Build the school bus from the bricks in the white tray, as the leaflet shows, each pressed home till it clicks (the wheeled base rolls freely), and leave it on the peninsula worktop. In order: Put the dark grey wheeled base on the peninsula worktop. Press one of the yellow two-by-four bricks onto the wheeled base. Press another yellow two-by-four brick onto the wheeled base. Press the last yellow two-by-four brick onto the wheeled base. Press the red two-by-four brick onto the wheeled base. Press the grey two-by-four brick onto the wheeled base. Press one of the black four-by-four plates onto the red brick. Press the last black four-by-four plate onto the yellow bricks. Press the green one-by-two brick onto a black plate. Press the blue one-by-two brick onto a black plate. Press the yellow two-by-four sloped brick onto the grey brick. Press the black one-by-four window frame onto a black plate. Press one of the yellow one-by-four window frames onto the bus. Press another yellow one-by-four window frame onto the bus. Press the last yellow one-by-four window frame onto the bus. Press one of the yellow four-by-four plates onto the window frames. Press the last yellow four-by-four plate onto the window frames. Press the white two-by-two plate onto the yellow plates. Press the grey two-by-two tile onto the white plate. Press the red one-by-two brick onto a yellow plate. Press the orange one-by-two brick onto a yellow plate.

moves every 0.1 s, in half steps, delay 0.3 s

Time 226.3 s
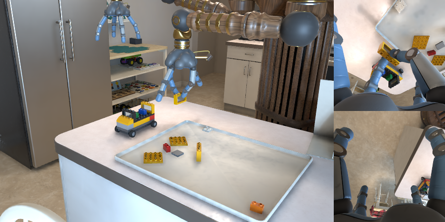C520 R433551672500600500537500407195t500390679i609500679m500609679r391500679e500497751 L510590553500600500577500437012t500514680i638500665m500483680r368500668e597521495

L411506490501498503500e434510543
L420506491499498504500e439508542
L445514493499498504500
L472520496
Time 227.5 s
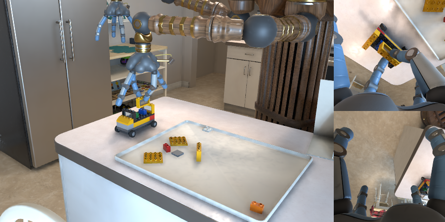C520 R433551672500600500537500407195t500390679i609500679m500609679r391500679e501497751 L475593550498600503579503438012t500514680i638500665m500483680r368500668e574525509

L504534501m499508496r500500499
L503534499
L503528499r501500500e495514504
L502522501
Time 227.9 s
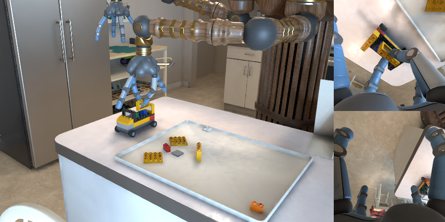C520 R433551672500600500537500407195t500390679i609500679m500609679r391500679e500497751 L475597550497600503579504439012t500514680i638500665m500483680r368500668e574527509

L502512501
L502506501
hold
L502500501
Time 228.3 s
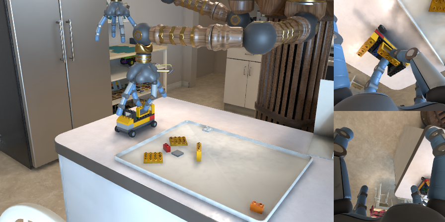C520 R433551672500600500537500407195t500390679i609500679m500609679r391500679e500497751 L475604550497600503579504439011t500515680i638500665m500484680r369500668e574530509

L503500499
L503502499
hold
hold
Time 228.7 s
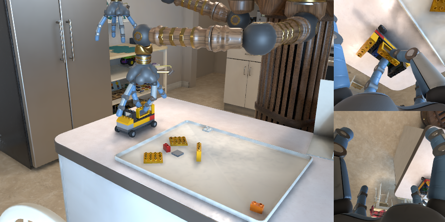C520 R433551672500600500537500407195t500390679i609500679m500609679r391500679e500497751 L474604550497600503579504439011t500515680i638500665m500484680r369500668e574531509

hold
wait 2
Lt500489494m501518489r499500500
Lt500479487m501531478r501500501
Lt500469479i497500502m500543465r506500504
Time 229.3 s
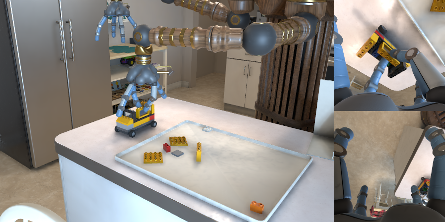C520 R433551672500600500537500407195t500390679i609500679m500609679r391500679e500497751 L474605550497600503579504439011t500515680i638500665m500484680r369500668e574531509

L504498501t500469478i494500504r508500505
L504502501i494500504r508500505
L503508499i492500505r507500504
L503514499i492500505r505500503
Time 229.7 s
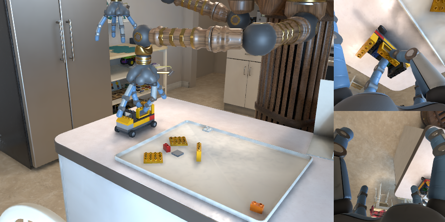C520 R433551672500600500537500407195t500390679i609500679m500609679r391500679e500497751 L474605550497600503579504439009t500513679i637500665m501485678r370500670e574531509

L503520499t500471479i492500505r504500502
L503520499i494500503
hold
L503512499i497500501r502500501
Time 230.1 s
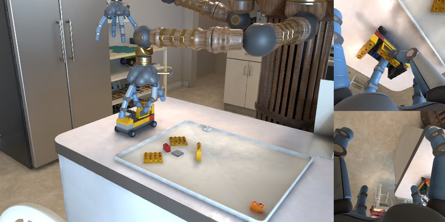C520 R433551672500600500537500407195t500390679i609500679m500609679r391500679e500497751 L475605550497600503579504439008t500513679i628500671m500485678r379500675e574532509

L503506499i496500502
L503500499i495500502
L503498499
L503496499
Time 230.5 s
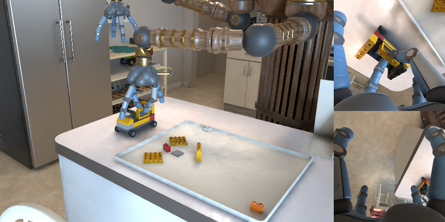C520 R433551672500600500537500407195t500390679i609500679m500609679r391500679e500497751 L475606550497600503579504439008t500512678i621500675m500485678r381500676e574532509

hold
hold
hold
hold
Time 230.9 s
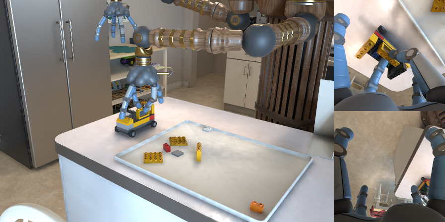C520 R433551672500600500537500407195t500390679i609500679m500609679r391500679e500497751 L474606550497600503579504439008t500513678i616500677m500485679r382500677e574532509

hold
Lt500475484i499500500m500538472
Lt500489494i499500500m500517490
Lt500500499i501500500m500499500
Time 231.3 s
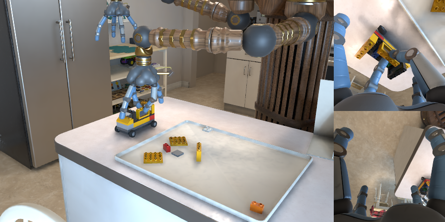C520 R433551672500600500537500407195t500390679i609500679m500609679r391500679e501497751 L475606550497600503579504439008t500513678i616500677m500485679r382500677e574532509

Lt500501500i501500500
Lt500501499m500499499
Lt500501499m500499499
Lt500504499i502500499m500496499r498500499
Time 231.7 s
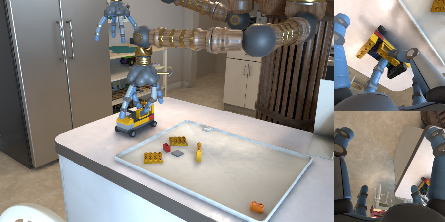C520 R433551672500600500537500407195t500390679i609500679m500609679r391500679e501497751 L475606550497600503579504439012t500515679i616500677m501483679r382500677e574532509

Lt500506500i515500492m500495500r485500492
Li520500489m500497500r480500487
Li519500488m500499501r482500487
Li514500489r490500492
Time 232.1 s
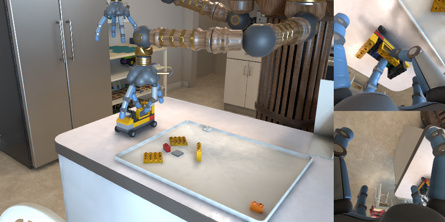C520 R433551672500600500537500407195t500390679i609500679m500609679r391500679e500497751 L474606550497600503579504439018t500518678i618500676m500480678r381500676e574532509

Li510500492
Li507500494
hold
Lr495500496
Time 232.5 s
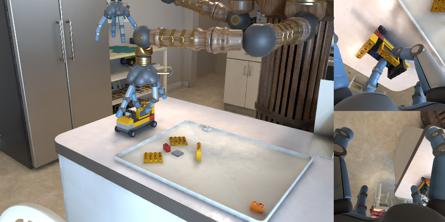C520 R433551672500600500537500407195t500390679i609500679m500609679r391500679e500497751 L475606550497600503579504439024t500522679i640500662m500478679r364500666e574532509

Lr495500496
L503480499r495500496e495488504
L504458498t500501500m500499500r495500496e495478504
L521450478500494500500e514474490
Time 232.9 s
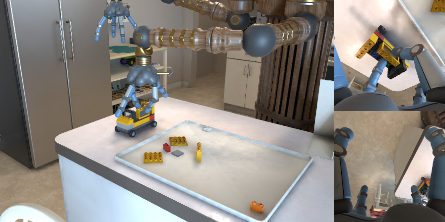C520 R433551672500600500537500407195t500390679i609500679m500609679r391500679e500497751 L474606550497600503579504439024t500522679i645500658m500478679r361500664e574532509

L544460455500488500500
L561476432500482500500
L570492422501480498500e565496459
L572502418499478497500
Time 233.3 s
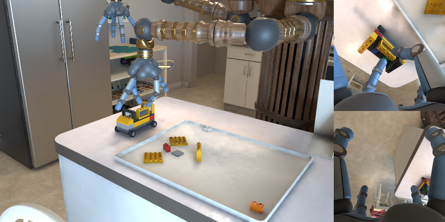C520 R433551672500600500537500407195t500390679i609500679m500609679r391500679e501497751 L476599549497600503580504441025t500522679i646500658m501478679r355500659e576527508

L573502421499478497500
L572500423499478497500e566502469
L570500422499478497500e565496473
Re494500491 L570500422499480497500e566500479
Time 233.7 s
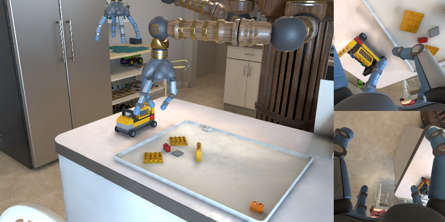C520 R433551672500600500537500407195t500390679i609500679m500609679r391500679e501497751 L492596530497600501589503455026t500523679i646500658m500477679r354500658e592525498

L572500423499480497500e566502479
L570500422499478497500e564498482
L572504423499478497500e565502485
L567504427499480497500
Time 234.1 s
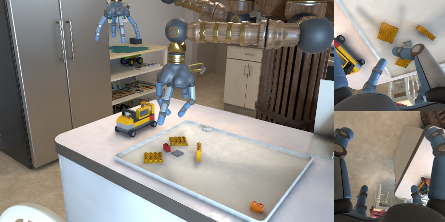C520 R433551672500600500537500407195t500390679i609500679m500609679r391500679e501497751 L505597515498600501595502468026t500523679i646500658m500477679r354500658e609525490

L560512434499482497500
L541524455498488499500
L523542479498494499500
L509546494e496520499
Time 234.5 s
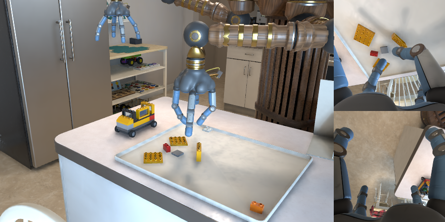C520 R433551672500600500537500407195t500390679i609500679m500609679r391500679e500497751 L521597497499600501599501484026t500523679i646500658m500477679r354500658e626525486

L502540501
L501526503
hold
hold
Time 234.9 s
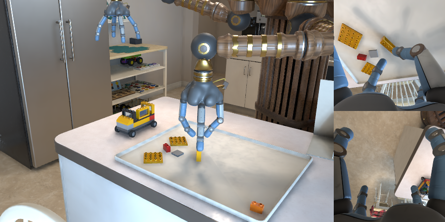C520 R433551672500600500537500407195t500390679i609500679m500609679r391500679e500497751 L527607490500600500600500491026t500523679i646500658m500477679r354500658e631530485

hold
hold
hold
L502496504
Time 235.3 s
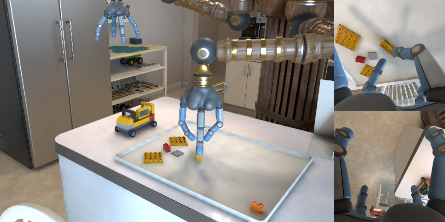C520 R433551672500600500537500407195t500390679i609500679m500609679r391500679e500497751 L527609490500600500600500490026t500523679i646500658m500477679r354500658e631531485

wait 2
L501498503
hold
L502504501
L502518501
L502528501
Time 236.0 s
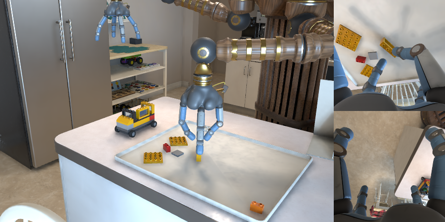C520 R433551672500600500537500407195t500390679i609500679m500609679r391500679e500497751 L526609491500600500600500490026t500523679i646500658m501477679r354500658e631531485

L502530504
L502528504500498500500
L502522501
L502516501e492506502
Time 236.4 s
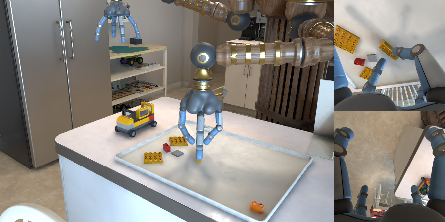C520 R433551672500600500537500407195t500390679i609500679m500609679r391500679e500497751 L526613490500600500600500490026t500523679i646500658m500477679r354500658e631534486

hold
hold
hold
Lt500496500m500505500
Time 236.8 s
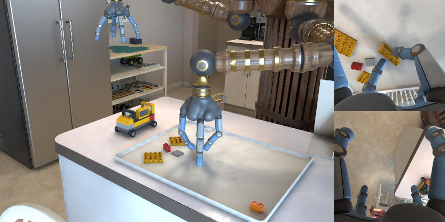C520 R433551672500600500537500407195t500390679i609500679m500609679r391500679e500497751 L526618491500600500600500491026t500523679i646500658m500477679r354500658e631537486

L502498501t500495500m500506500
Lt500495500m500506499
Lt500495500m499506499
Lt500495500m500506500
Lt500499499m500501499
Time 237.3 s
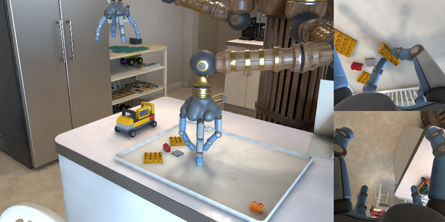C520 R433551672500600500537500407195t500390679i609500679m500609679r391500679e500497751 L526618491500600500600500491019t500519679i646500658m501480680r354500658e631536486

Lt500497498i497500503m500505497r503500502
Li494500505m500505496r505500505
Lt500496498i492500506m500506497r508500506
Li493500506r508500506
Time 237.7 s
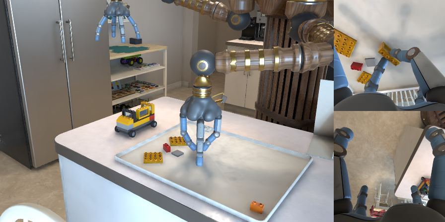C520 R433551672500600500537500407195t500390679i609500679m500609679r391500679e500496751 L527618491500600500600500491013t500516680i646500658m500484680r354500658e631536486

Li493500505m500505498r507500505
Li494500504r505500504
Li497500502r504500503
L502492501i498500501
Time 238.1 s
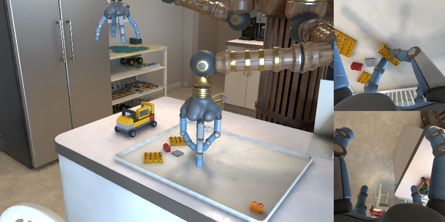C520 R433551672500600500537500407195t500390679i609500679m500609679r391500679e500496751 L526618491500600500600500491012t500516679i639500663m500485679r361500663e631536486

L502474501
L502452501
Re497504493 L501426503e493462500
Re497504493 L501408503e493450500
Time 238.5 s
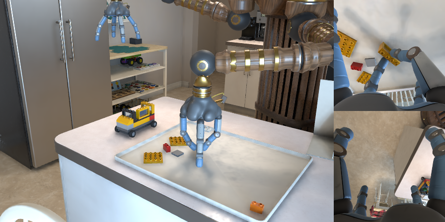C520 R433551672500600500537500407195t500390679i609500679m500609679r391500679e500496751 L527618491500600500600500491012t500516679i633500668m500484679r367500668e631536486

L499400504e492448502
L490408515500504500500e481456504
L467438540500510500500e450472508
L445468562501516498500e427484512
